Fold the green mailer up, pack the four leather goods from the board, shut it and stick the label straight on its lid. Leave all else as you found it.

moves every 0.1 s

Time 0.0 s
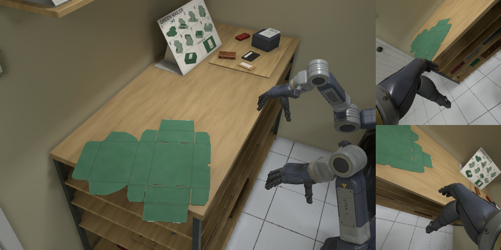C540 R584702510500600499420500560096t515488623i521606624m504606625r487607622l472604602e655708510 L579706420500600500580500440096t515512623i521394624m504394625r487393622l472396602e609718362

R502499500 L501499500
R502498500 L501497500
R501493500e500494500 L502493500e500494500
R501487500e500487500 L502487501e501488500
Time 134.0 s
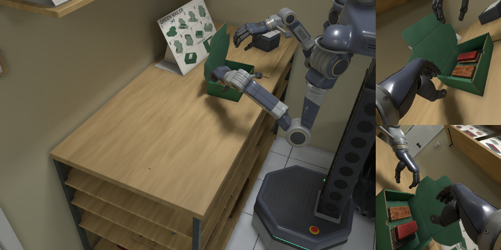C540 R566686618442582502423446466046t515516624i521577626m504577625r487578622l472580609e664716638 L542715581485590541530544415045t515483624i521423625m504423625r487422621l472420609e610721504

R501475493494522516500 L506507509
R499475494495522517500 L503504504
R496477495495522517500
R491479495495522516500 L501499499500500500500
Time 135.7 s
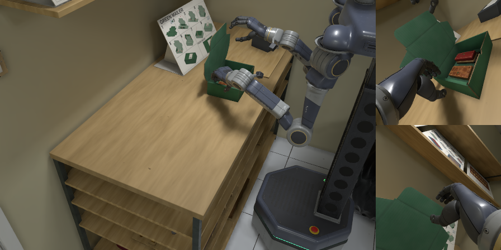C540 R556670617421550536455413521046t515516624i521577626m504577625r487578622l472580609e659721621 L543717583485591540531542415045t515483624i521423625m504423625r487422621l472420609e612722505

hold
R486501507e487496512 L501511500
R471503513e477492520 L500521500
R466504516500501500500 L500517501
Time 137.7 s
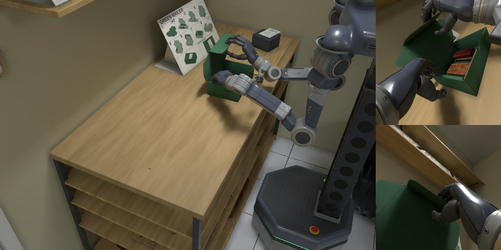C540 R551692619410514542487401506036t516528623i521579625m504579625r488582622l473581609e676723605 L543722583484590541530544415046t515483624i521423625m504422625r487422621l472420609e616722507

R504516498492500483500t499490501i500497500m500497500r500495500l500499500e515494462
R503515499493500484500i500497500e510493461
R502512500494500486500t500490501i500497500e505492464 Lm500504501
R501507500496500492500m501495499
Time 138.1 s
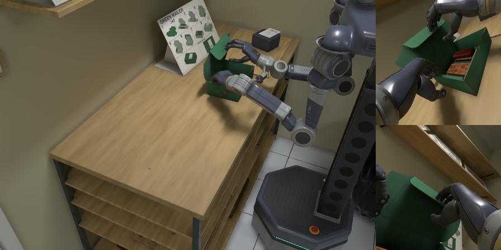C540 R552698618416536540467407515047t515517624i521578625m504581626r488578622l472580609e680720590 L543721583484590541530544416046t515483624i521423625m504422626r487422621l472420609e616722507

Ri500497500m501493499
Lm500504500
Rm500493499
hold
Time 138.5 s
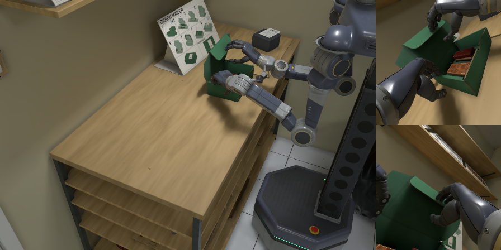C540 R552698618416537539466407515046t515517624i521576625m504579625r488578622l472580609e680720588 L543721583484590541530544416045t515483624i521423625m504423626r487422621l472420609e616722507

Rm500494499
Rm500494499
Ri500501500e500501506
Re500503513
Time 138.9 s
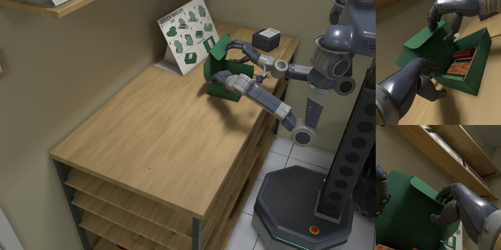C540 R552698618416537539466407515045t515516624i521576625m504577625r488578622l472580609e680720589 L543721583484590541530544416045t515483624i521423625m504422626r487422621l472420609e616722507

Re500504517
Re500504517
Re499503517 Lm499504500
Re499503516
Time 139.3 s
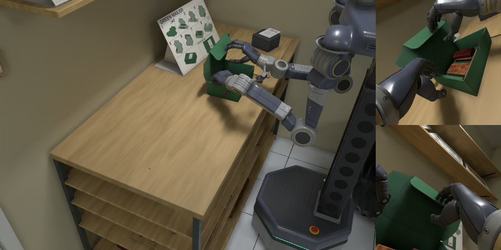C540 R552698618416537539466407515045t515516624i521577625m504577625r488578622l472580609e681721596 L543721583484590541530544416045t515483624i521423625m504423625r487422621l472420609e616722507

Re499502514
Re499501512 Lm500504500
R508495498
R524482490
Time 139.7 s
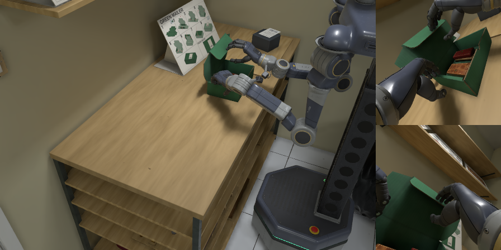C540 R555696617416537539466407515044t515516624i521577625m504575625r488578622l472580609e682721599 L543722583484590541530544415045t515483624i521423625m504423625r487422621l472420609e616722507

R532476492496500499500m500498500 L500502500
R526482506490499499500e521489474 L500496499
R518489518486498499500m500502500e511491478 L500489500m500503500e487498493
R514492521485498499500m500503500e505491477 L500484500500499499500m500499500
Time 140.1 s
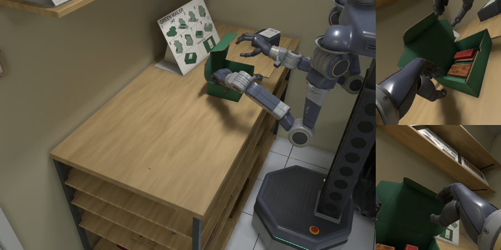C540 R564690619416543532464410527044t515516624i521577625m504574625r488578622l472580609e691717587 L543719583485590540530543415043t515483624i521423625m504426625r487422621l472420609e613722505

R514492520486498500500m500503500e503495489 L501486497502497497500m500497500
R513493519487498501500e503502508 L501490494505495494500
R511495517487498500500e503505520 L500492492506493493500
R510497518487498499500e502505522 L499493492507493493500
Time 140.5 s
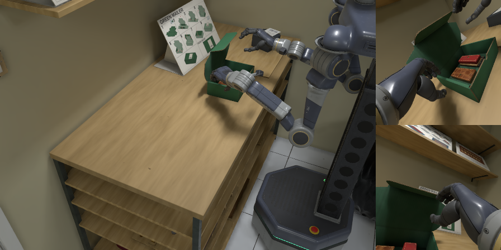C540 R570688627415548521464417543045t515516624i521577625m504577625r488578622l472580609e692717588 L543715581489589545540545420045t515483624i521423625m504423625r487422621l472420609e613722505

R510498521485498499500 L499492492508492491500
R510499526483498499500 L497490491509491490500
R510499529481497499500 L496488490510490489500
R508502533479497499500 L494488491511488488500
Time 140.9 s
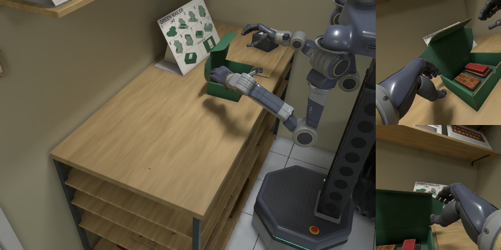C540 R574687637415553505461431560045t515516624i521577625m504577625r488578622l472580609e691719596 L541710578495583555557548433045t515483624i521423625m504423625r487422621l472420609e616722506

R504506536477497499500 L492487492512487487500
R498509538475496499500 L489487493513487486500
R490512538474496499500 L486488496514486485500
R482514535473496500500 L483489499514485484500
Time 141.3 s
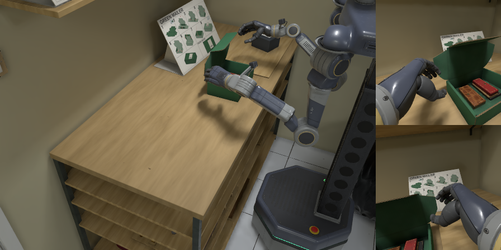C540 R571692654416550477455461580045t515516624i521577625m504577625r488578622l472580609e677722602 L535704576499570572581543459045t515483624i521423625m504423625r487422621l472420609e618723507

R475516530472496500500 L483491502514485484500
R470517523473496499500 L483493504514485484500
R466516517473496498500 L483494505514485484500
R473512510479497499500 L482495506514484485500
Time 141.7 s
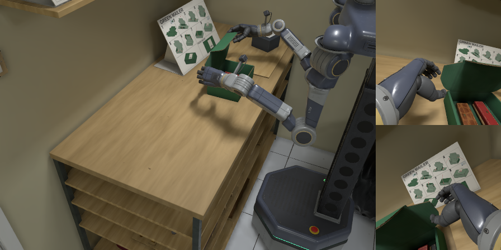C540 R558698663419536453449496586045t515516624i521577625m504577625r488578622l472580609e660722613 L527700578497554584596526487045t515483624i521423625m504423625r487422621l472420609e616722507

R488505504 L483497508515484485500
R499501500 L484498509515485484500
L485498510515485484500
R501499499500500500500 L488499508511488488500
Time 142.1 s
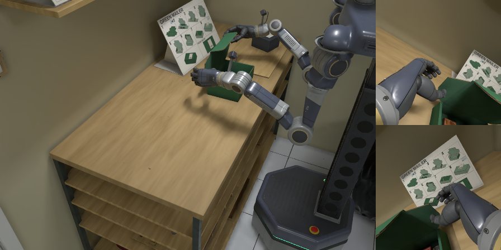C540 R556699663419534452449500586045t515516624i521577625m504577625r488578622l472580609e657722615 L520699583488536592599503512045t515483624i521423625m504423625r487422621l472420609e613722508

L494499503505494494500
L499499500
hold
hold
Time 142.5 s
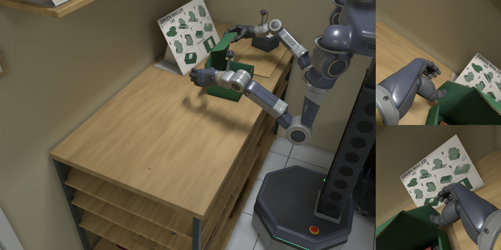C540 R556699663419534452448500586045t515516624i521577625m504577625r488578622l472580609e657722615 L518699583486535593599500515045t515483624i521423625m504423625r487422621l472420609e612722508

hold
R492500483 L509500518
R484500467 L516501535500499500500
R484500465500503500500 L517500536500497500500
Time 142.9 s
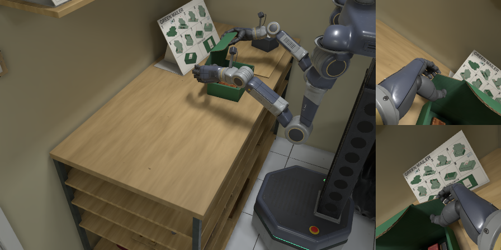C540 R551699655419534452449500586045t515516624i521577625m504577625r488578622l472580609e658722613 L522699593485535593599500516045t515483624i521423625m504423625r487422621l472420609e612722509

R488499473500507500500 L513500527500493500500
R495500483500512500500 L509499515500488500500
R501499491500516500500 L507499504500484500500
R506499495500518500500 L507499499500482501500
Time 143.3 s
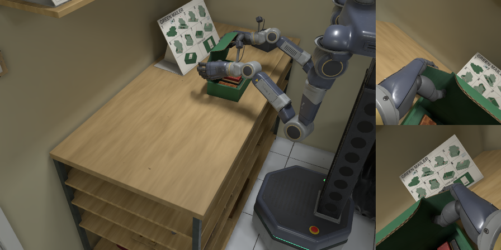C540 R549699649412535469467501594046t515516624i521577625m504577625r488578622l472580609e663723610 L525699598468535588594500535045t514483624i521423625m504423625r487422621l472420609e612722512

R506499494500518500500 L509499499500482501500t501500500
R505499493501518500500 L509499500500482500500t501500500
R505499491501517501500 L509499501500482500500
R504499490500516501500 L510500504500483501500
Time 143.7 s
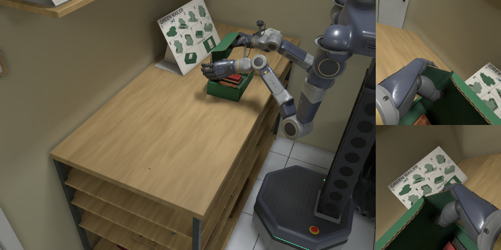C540 R551699648407535490489500599046t515516624i521578625m504577625r488578622l472580609e667723608 L528699597448535578583500556046t515483624i521422625m504423625r487422621l472420609e612722515

R503498487500515500500 L512499506500485501500
R503498483501510500500 L515499508500491500500
R504498484502504501500 L515498506500496501500
R510494506506502505500 L502494488500498508500
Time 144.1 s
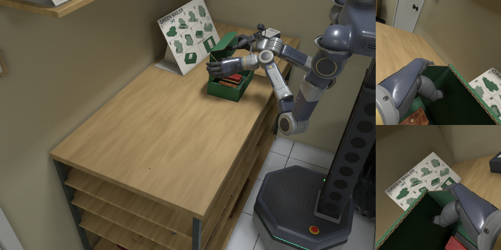C540 R553698643405532504504499600046t515516624i521578625m504577625r488578622l472580609e667723608 L533698599436532570574501567046t515483624i521422625m504423625r487422621l472420609e608721519

R516489527510503509500i500499500 L490489470500497514500i499501500
R517490523508507507500i500499500 L494491472499493511500
R514494506503510503500 L504494486500490505500
R508497492501508501500 L511497499501492501500i501500500
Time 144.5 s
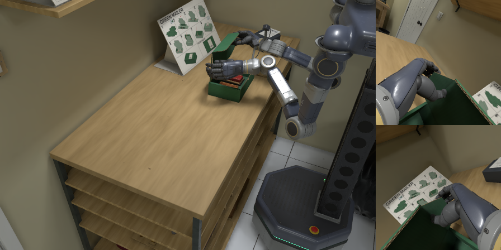C540 R560695650404524517515490598046t515516624i521577625m504577625r488578622l472580609e673723608 L531694589426523563566510575045t515483624i520423625m504423625r487422621l472420609e614722515

R504499485 L514499506
R505500480500498500500i500501500 L518500509500502500500
R507499477499493500500 L522500510499507499500
R507499479500490499500 L521499509498510499500
